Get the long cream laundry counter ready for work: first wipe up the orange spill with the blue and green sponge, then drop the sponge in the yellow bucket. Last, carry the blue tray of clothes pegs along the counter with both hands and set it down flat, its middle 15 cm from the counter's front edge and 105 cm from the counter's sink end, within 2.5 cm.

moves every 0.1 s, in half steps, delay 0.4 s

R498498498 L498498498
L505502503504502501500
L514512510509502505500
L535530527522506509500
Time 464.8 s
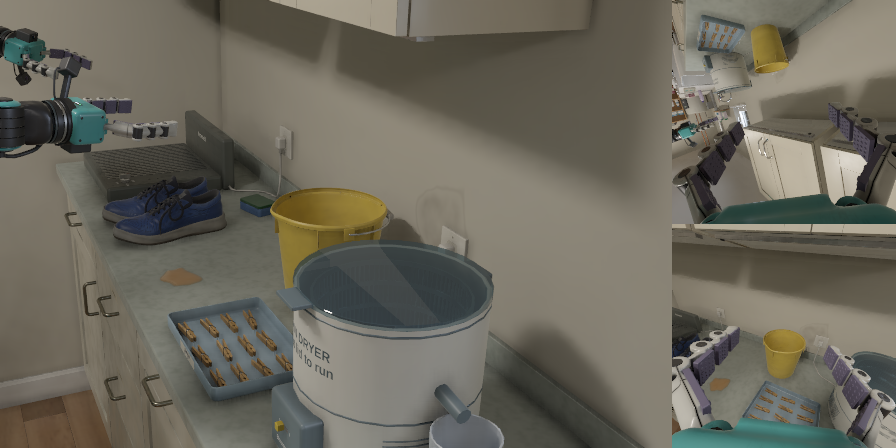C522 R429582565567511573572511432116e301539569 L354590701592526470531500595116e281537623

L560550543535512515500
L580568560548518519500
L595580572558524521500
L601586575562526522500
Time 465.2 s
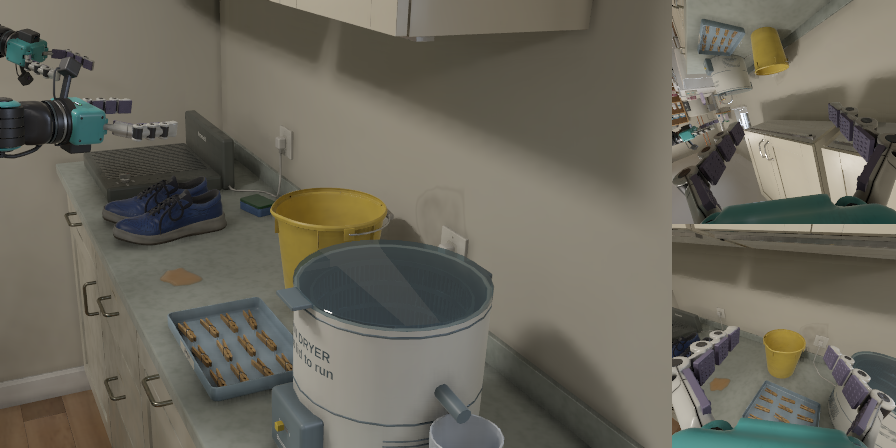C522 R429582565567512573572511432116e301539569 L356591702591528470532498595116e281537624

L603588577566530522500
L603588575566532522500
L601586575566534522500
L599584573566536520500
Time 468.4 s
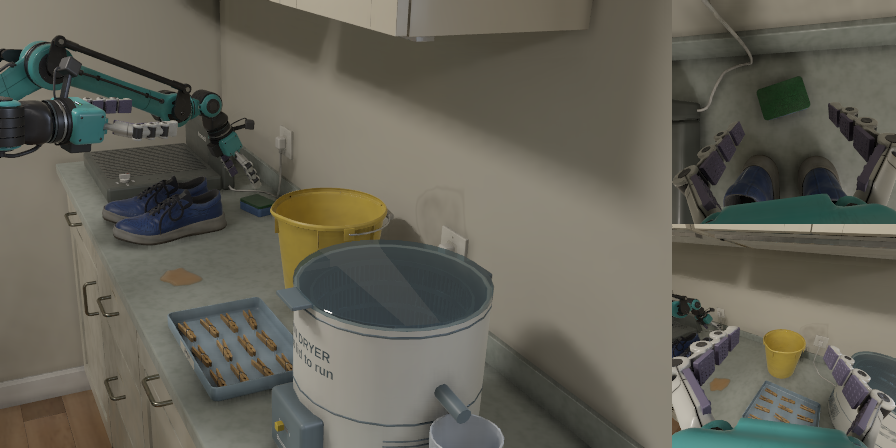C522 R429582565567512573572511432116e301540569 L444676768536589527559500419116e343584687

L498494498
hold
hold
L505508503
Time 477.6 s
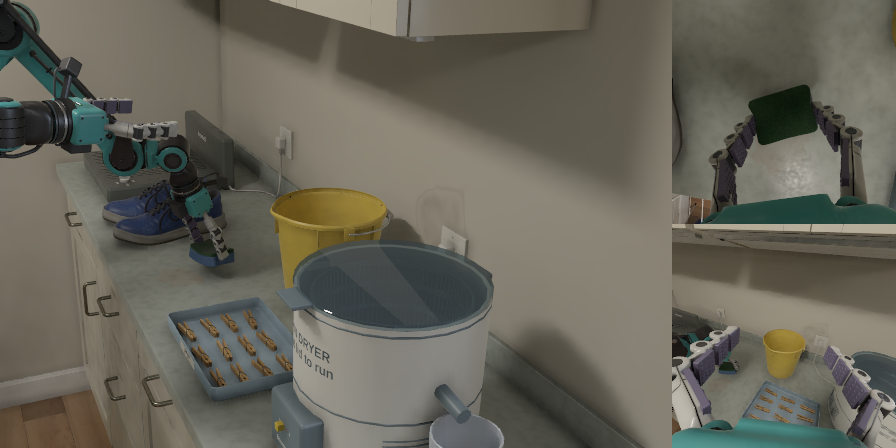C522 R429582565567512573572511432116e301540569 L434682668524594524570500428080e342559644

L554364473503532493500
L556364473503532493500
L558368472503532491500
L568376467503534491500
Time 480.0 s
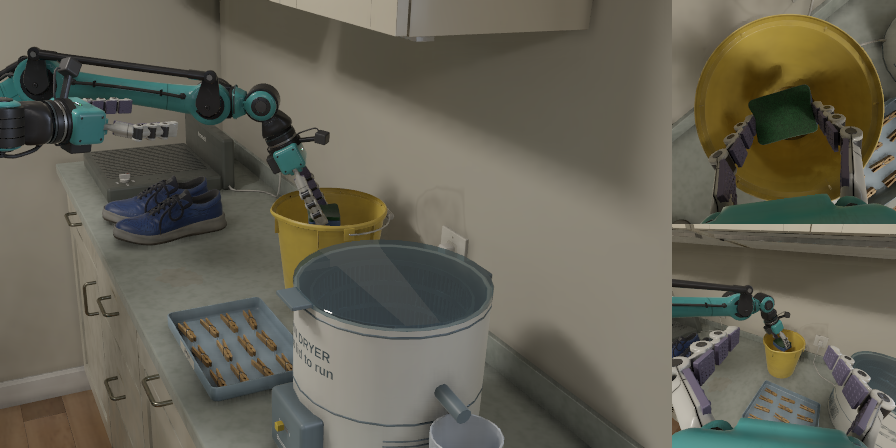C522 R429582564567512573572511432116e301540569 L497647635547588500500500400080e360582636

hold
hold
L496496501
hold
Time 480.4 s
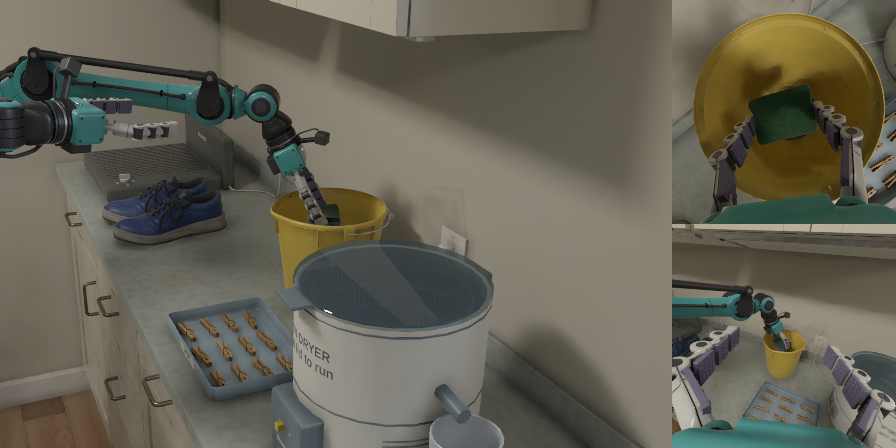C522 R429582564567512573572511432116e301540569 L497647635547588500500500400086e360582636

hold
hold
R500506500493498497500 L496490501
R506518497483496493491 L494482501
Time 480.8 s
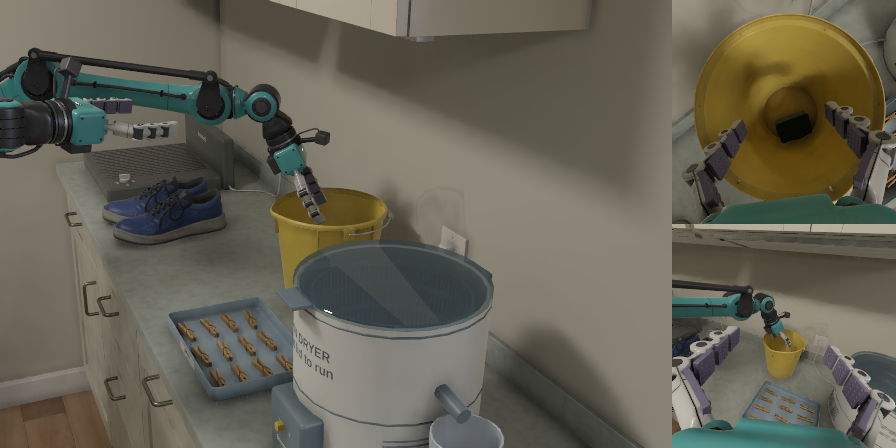C522 R429582565567512573572511432116e301540569 L498647635547588500500500400109e361582636

R513538492467492485500 L492468499
R520556487452486479483 L489454498
R526572484441482475500 L481440493
R530580483437478474487 L472430490500500500491
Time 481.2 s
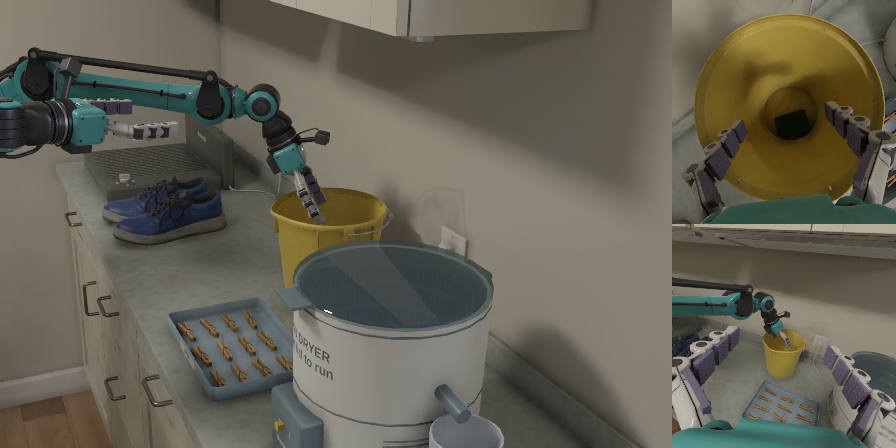C522 R429582564567512573573509432116e301540569 L497647635547588500500500400109e360582636

R529582481435476472500 L457432483500496502500
R529582481434472470492 L442440479500492502481
R529582481432470470500 L429458473499488504500
R529584481435468472492 L420474470499486504488
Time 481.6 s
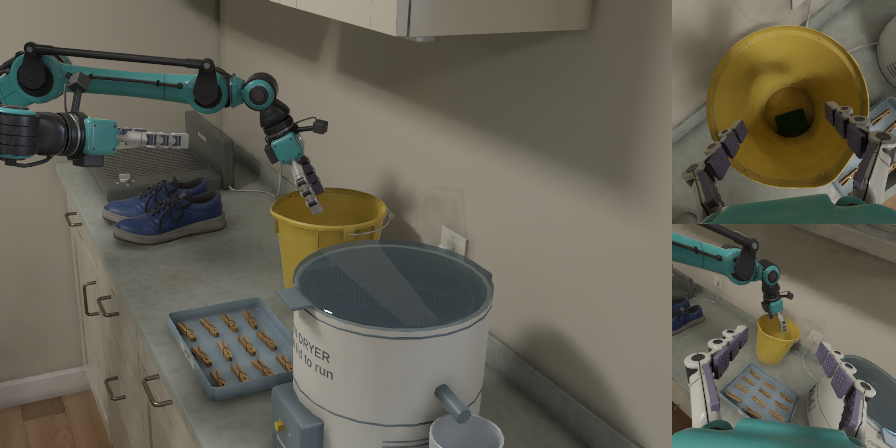C522 R433592562564523574577484438096e307538565 L496640634547588500500500400109e359579636

R529582481435466472500 L418486467499486504500
R530582483437464472492 L415494465499486504488
R529580481437462472500 L416502467499486506500
R529580481439460473492 L416510467499486506489
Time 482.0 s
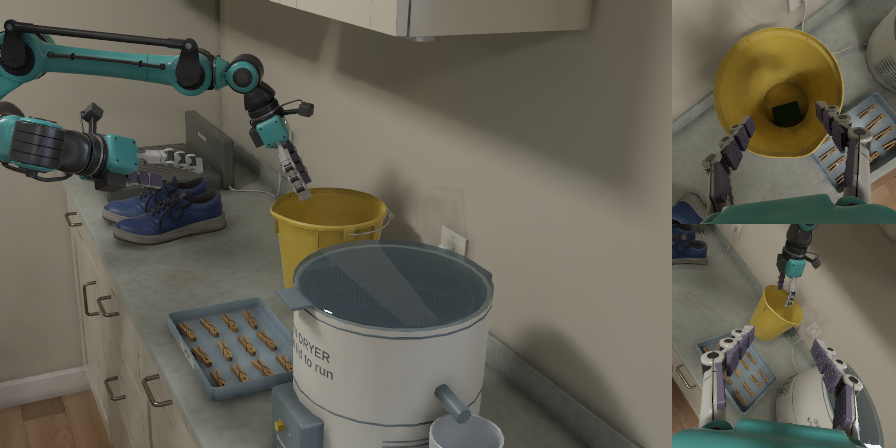C522 R438605559558539572580453462081e317536559 L487632631546589502504500400086e352569634

R531580481439458473500 L418520469499486506500
R531580481441456475491 L420530470499486506494
R532578483441454475500 L425540472499484506500
R532578483444454477491 L431548475499484506496
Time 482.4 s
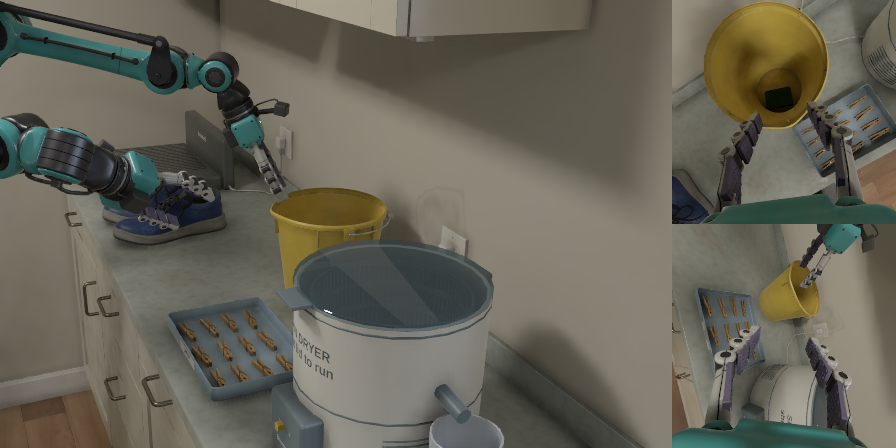C522 R444619556551554566574433497066e327536554 L475631625544590504512499401065e342559632

R532578483444452477500 L438556478499484506500
R532576483446450478489 L444564481499486506496
R532576483446448478500 L449570484497486507500
R532576485446446480494 L453572485497486507496
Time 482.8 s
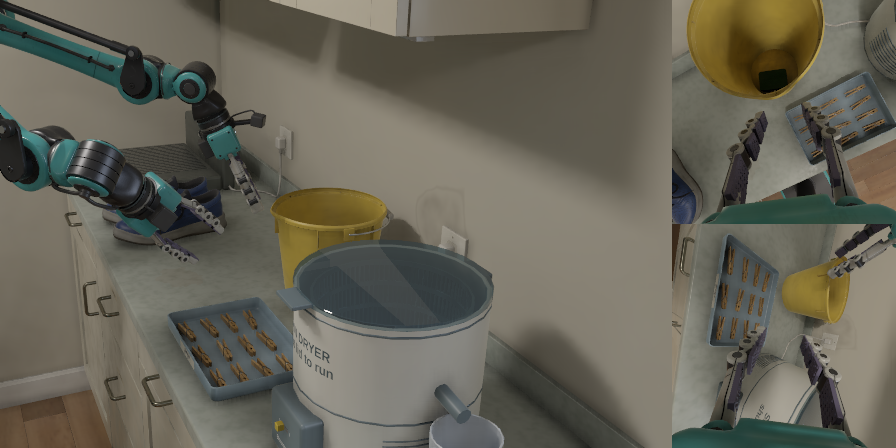C522 R449632553545568559560429536050e336537550 L463637620541591507520499402051e335553630

R532576485446446480500 L455572485499486506500
R534574484448444482500 L455574487499486506495
R534574484449444484500 L455574487499486506500
R536572486449442486500 L455574487499486506496
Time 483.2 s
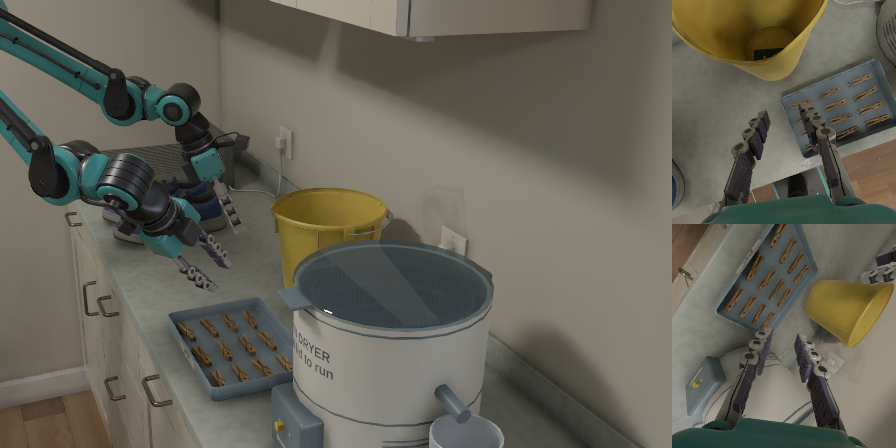C522 R455645550539578548537439570032e347540548 L454647617538592510528499404043e332552628

R539572488451442488500 L455574485499486504500
R539572488451442488500 L455572487499488504500
R539568490454442489500 L460564488499488504500
R537564492456444491500 L466554489499490504497
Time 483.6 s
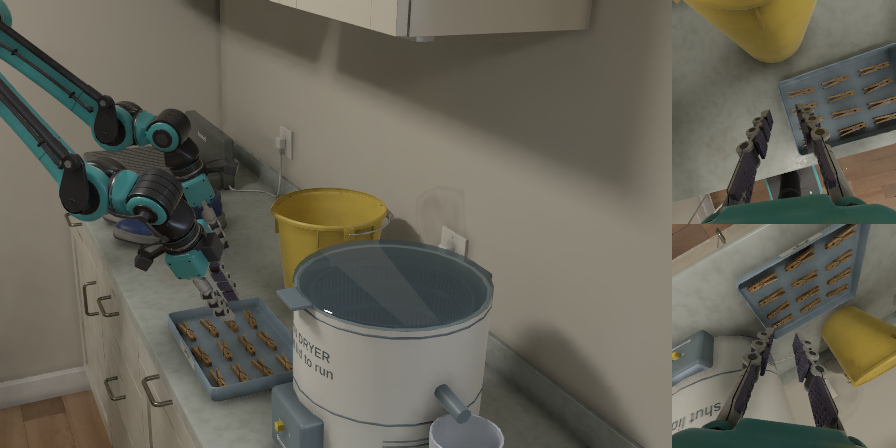C522 R461658548534587536506460591030e357544547 L448660615534593512535499406034e334553626

R532550495463454494500 L474540492499492504500
R524534496473466496500 L481526495
R514518498483480497500 L488514498
hold
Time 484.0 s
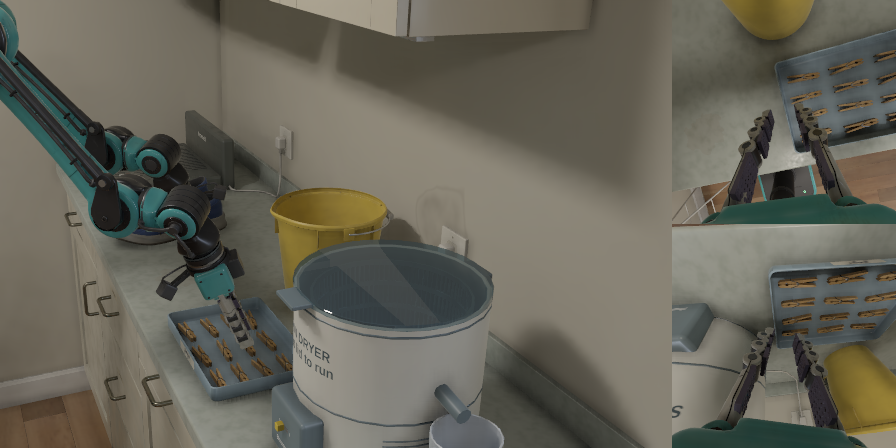C522 R467670546530593523474485595030e367549547 L441671613531594514541500409031e337555624

hold
hold
hold
hold
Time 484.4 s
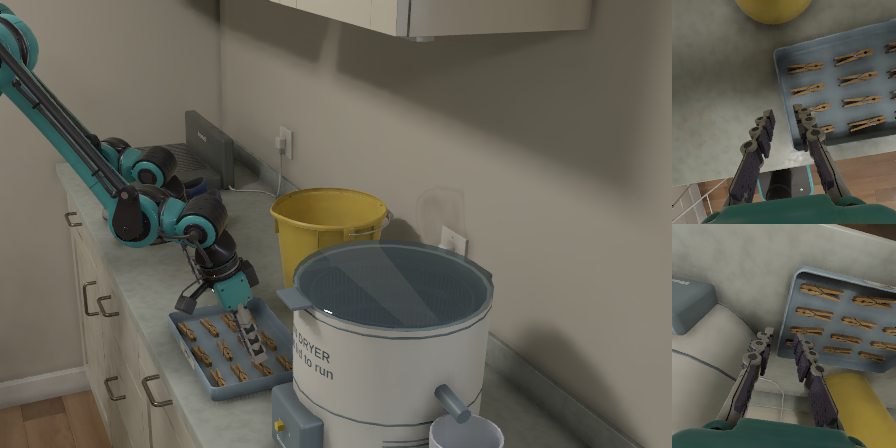C522 R471676545529595515456499590030e374553548 L439676612530594514544500410030e339557622

hold
R496494503
R494492503
hold
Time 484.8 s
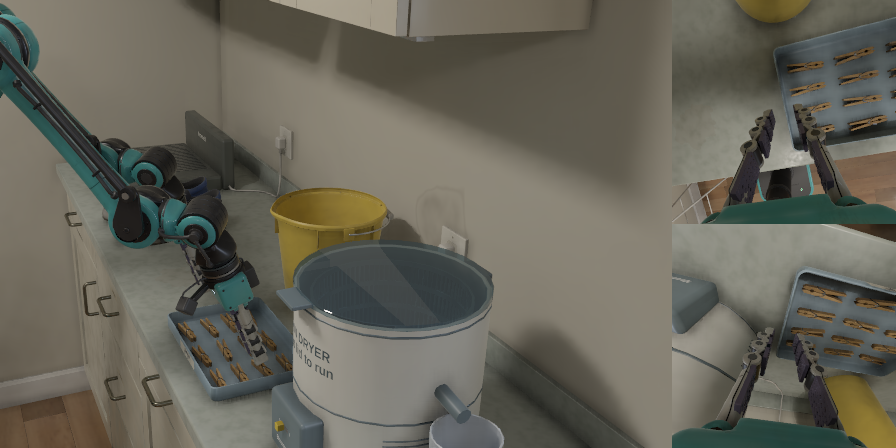C522 R471676545529595514456500590030e374553548 L439676612529595514544500410030e339557622

hold
hold
R500506502500500500497 L500506502500500500497
R505520503500500500494 L505520505500500500494
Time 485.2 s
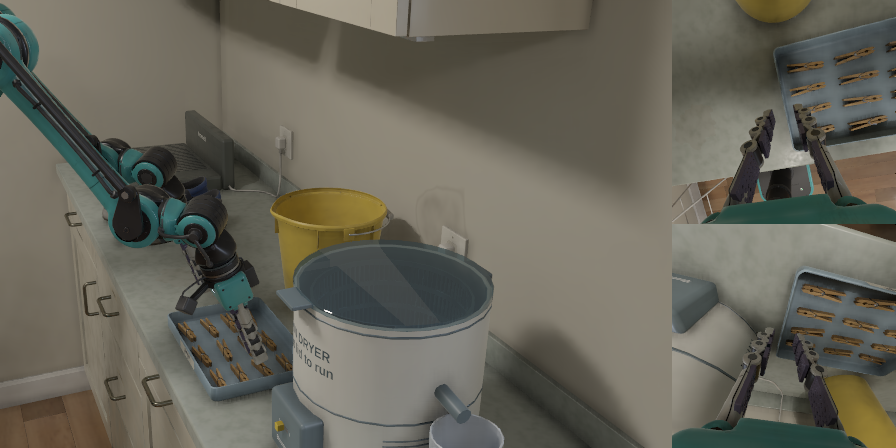C522 R471676545529595514456500590030e374553548 L439676612529595514544500410030e339557622

R513538506 L511538508
R518552509 L516550510
R518554509 L516552510
R514548510 L513546508
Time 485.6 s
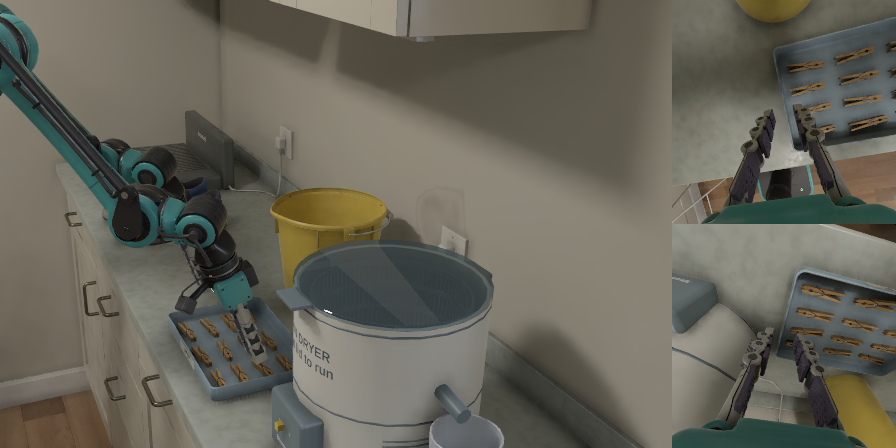C522 R471677545529595514456500590030e374553548 L439677612529595514544500410025e339558622

R511538508 L509538509
R507530507 L507530507
R505518503 L503520506
hold
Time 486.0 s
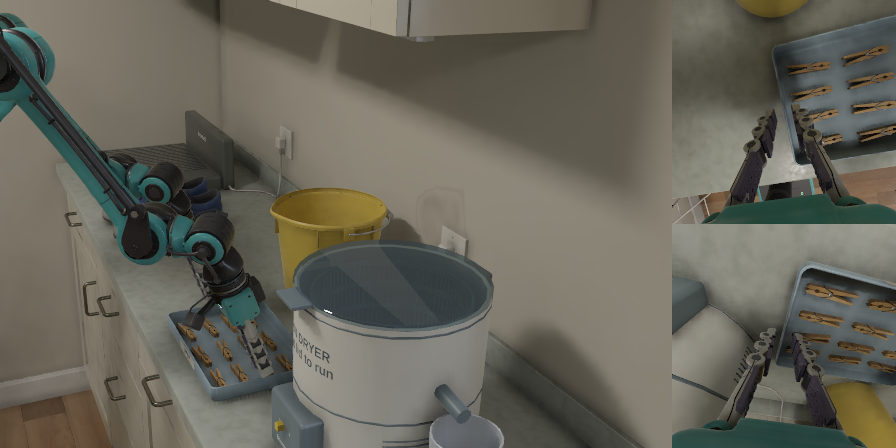C522 R474685546529595514456500590024e380558548 L442685613529595514544500410024e344562622

hold
R496498501500500500476 L498498500500500500476
hold
hold
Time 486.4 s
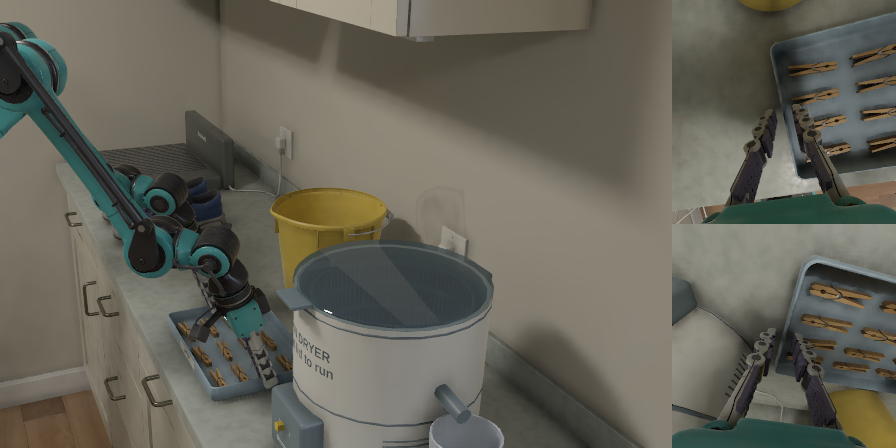C522 R476690547529595514456500590024e384562548 L443690614529595514544500410024e348566622

L498496500
hold
hold
hold
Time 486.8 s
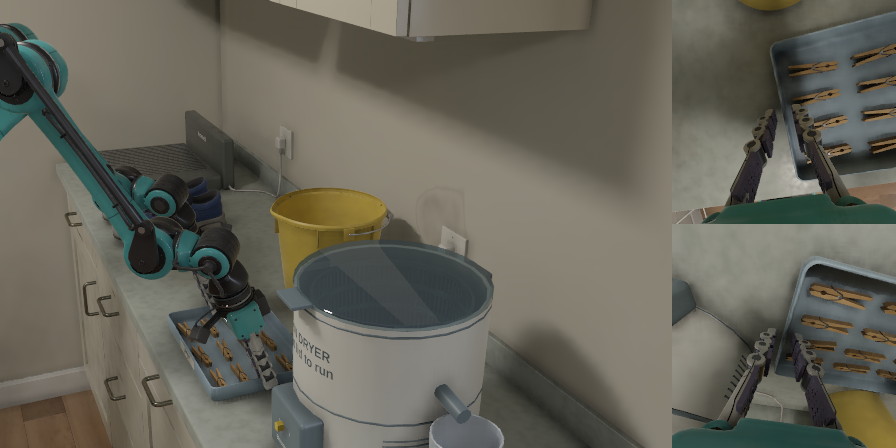C522 R476690547529595514456500590018e385562548 L443690614529595514544500410019e348567622

hold
hold
hold
L496494501
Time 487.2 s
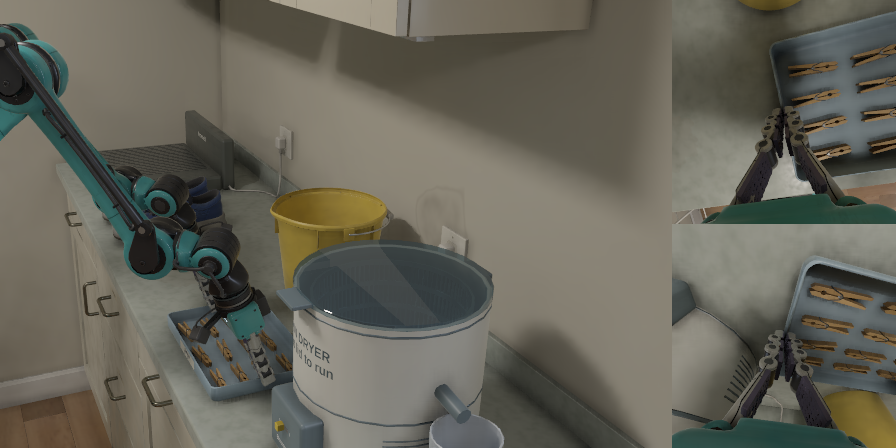C522 R476690547529595514456500590002e385563548 L443691614529595514544500410002e348567622

hold
hold
R498488500 L496488501
R498480500 L498480502
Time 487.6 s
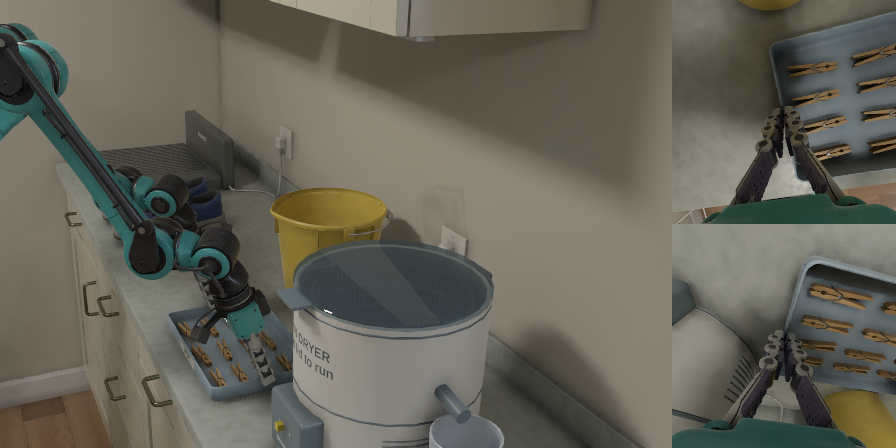C522 R476690547529595514456500590002e385563548 L443690614529595514544500410002e348567622

R498464500 L496466503
R498454500 L496454503
R498454500 L496456501
R498462500 L496462501
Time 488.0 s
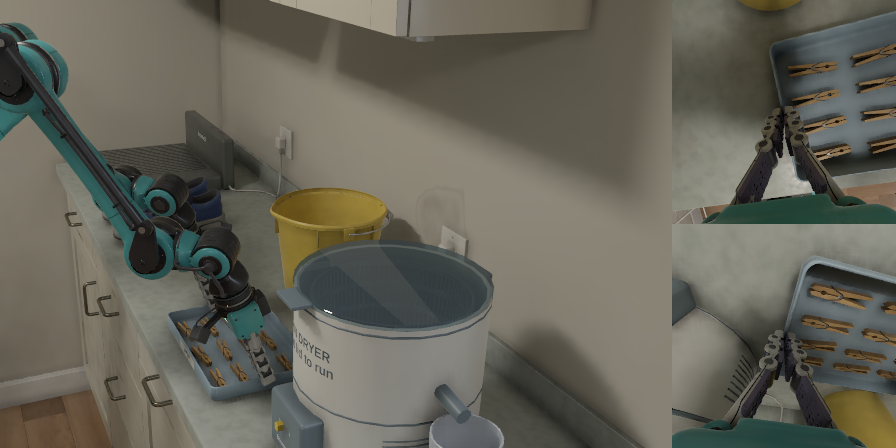C522 R476690547529595515456500590002e385562548 L443690614529595514544500410002e348566622

R498476500
hold
L498492502
hold
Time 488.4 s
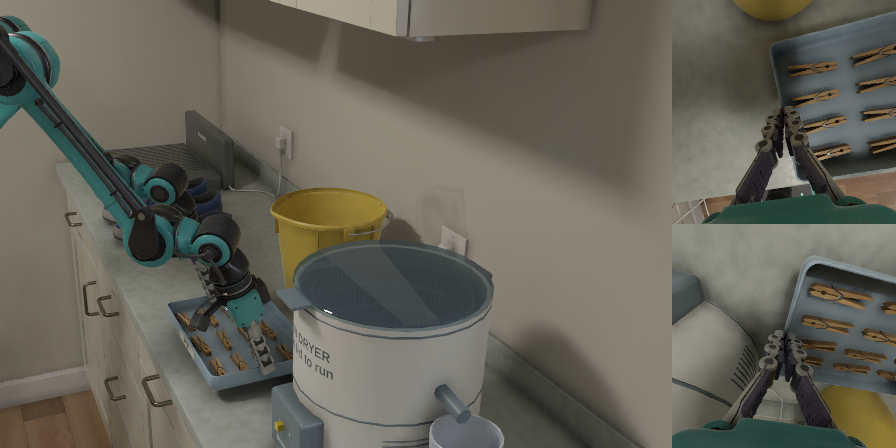C522 R476684547529595515456500590002e382559548 L443684614529595514544500410002e345563622

hold
hold
R493494507 L493496509
R489494518 L487496518
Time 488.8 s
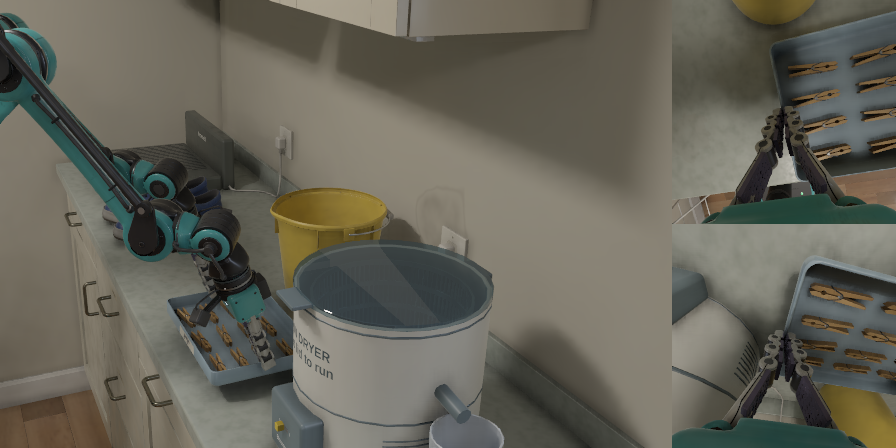C522 R476683547529595515456500590002e380558548 L443682614529595514544500410002e344562623

R480494538 L478496538
R471494557 L469496558
R458494580 L458496582
R449496599 L449496599
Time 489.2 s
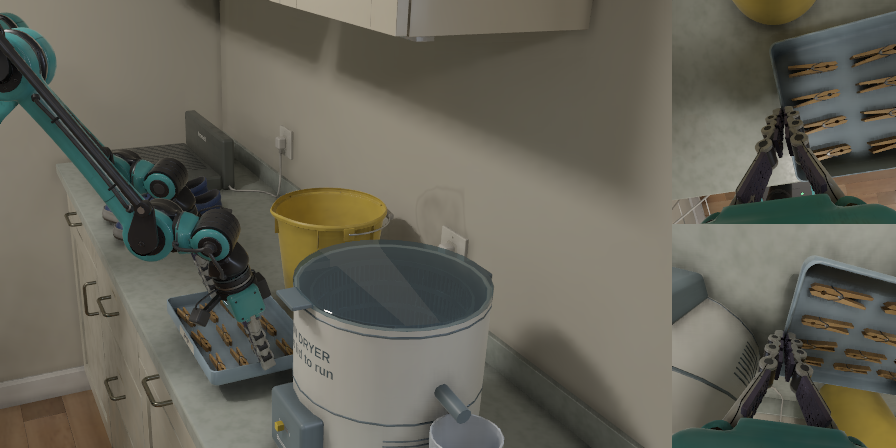C522 R476683548529595515456500590002e380558548 L443682614529595514544500410002e344562623

R441496613 L441496615
R436496622 L436494622
R435494626 L433494626
R435494626 L433496626
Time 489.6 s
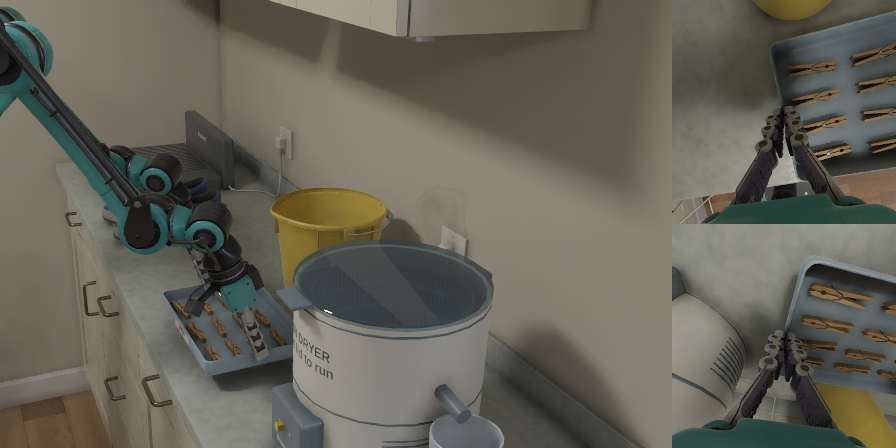C522 R471682557529595514456500590002e378556552 L439682624529595514544500410002e342560626

R435494626 L433496626
R433496626 L433496626
R433496626 L433496628
R433496626 L433496628
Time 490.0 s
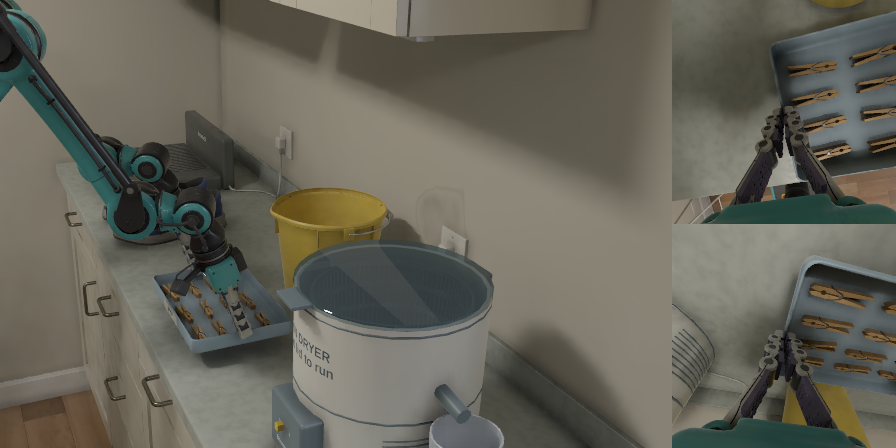C522 R462682576529595514456500590002e374553560 L429682642530595514544499410002e338555634

R433496626 L433496628
R435496626 L433496626
R437496624 L437496624
R440496617 L440496617
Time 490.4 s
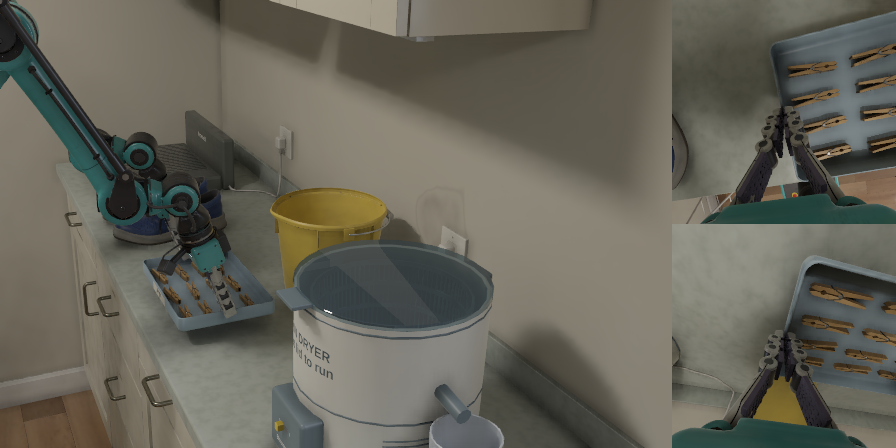C522 R452682596529595514456500590002e370551568 L419682662530595513544499410002e333552643

R447498602 L446500604
R455504584 L455504584
R467516562 L465514562
R476526542 L476524542
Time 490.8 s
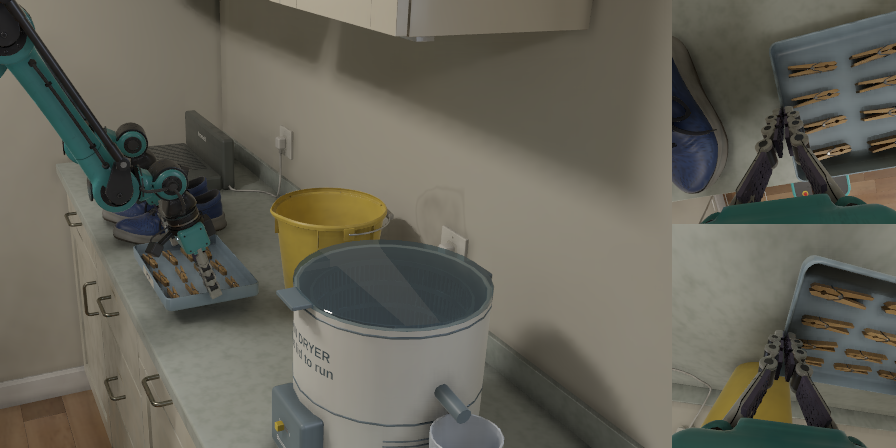C522 R442682616529595514456500590002e366550577 L410682682530595513544499410002e329550651

R488532524 L486530525
R494532511 L494530511
R496526503 L496526503
R498520498 L498520500
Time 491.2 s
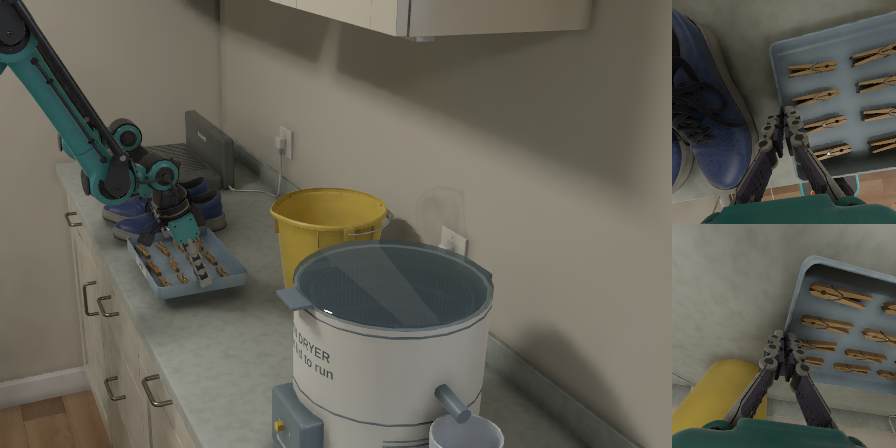C522 R436684629529595514456500590002e363551583 L403684696530595514544499410002e327551658

R498510498
L498504498
hold
hold
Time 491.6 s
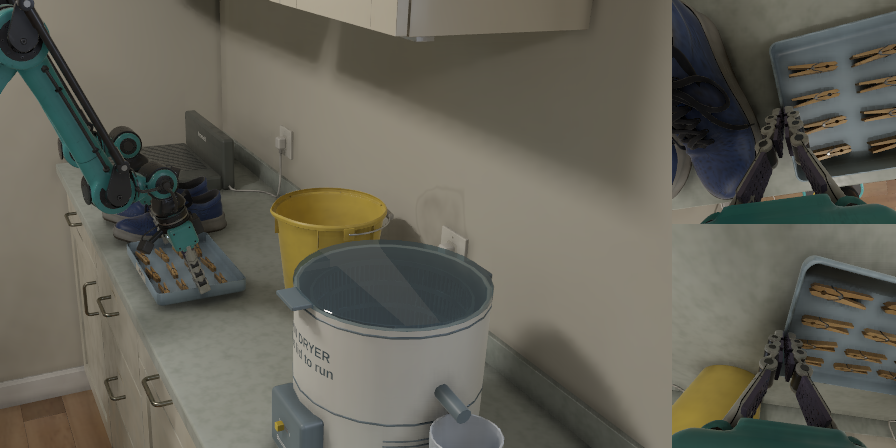C522 R435689631529595514456500590002e366554587 L402689698529595514544500410002e330554661

hold
hold
R500498498
R501500496 L499498496
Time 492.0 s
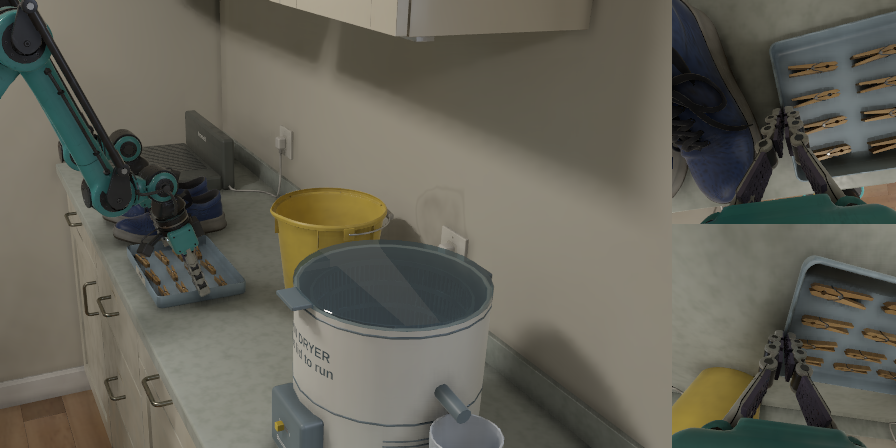C522 R435690631529595514456500590002e367555588 L402691698529595514544500410002e331555662

hold
hold
L500498498
R500500498
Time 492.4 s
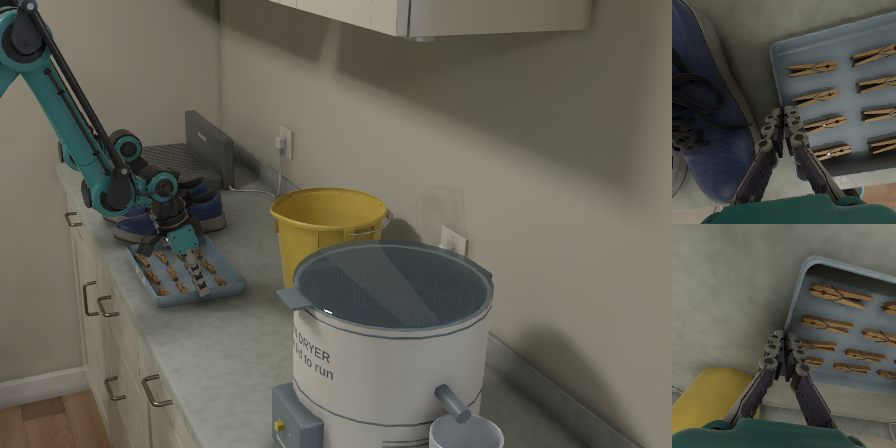C522 R435690631529595514456500590002e367555588 L402691698529595514544500410002e331555662

hold
hold
R500500498500500500516 L500498498500500500516
hold
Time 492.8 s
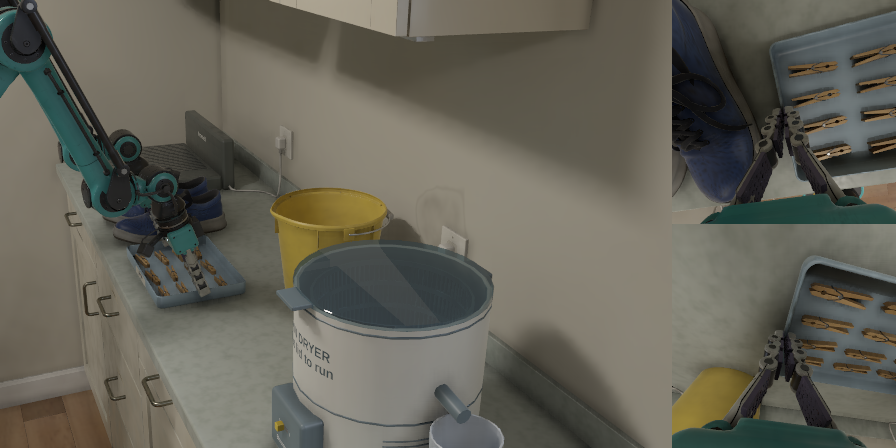C522 R435690631529595514456500590002e367555588 L402691698529595514544500410002e331555661

hold
hold
hold
hold
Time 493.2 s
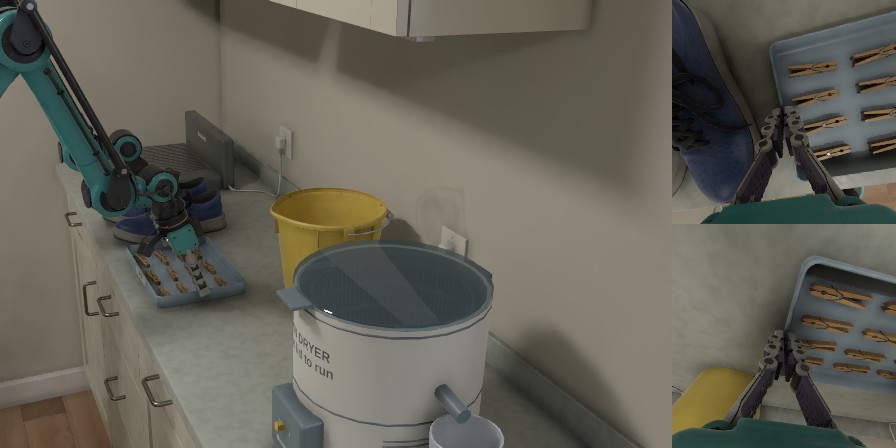C522 R435690631529595514456500590004e367555588 L402691698529595514544500410004e331555661

R496490499 L496490499
R493478497 L493478497
R487454492 L485454492
R476424488 L476424488
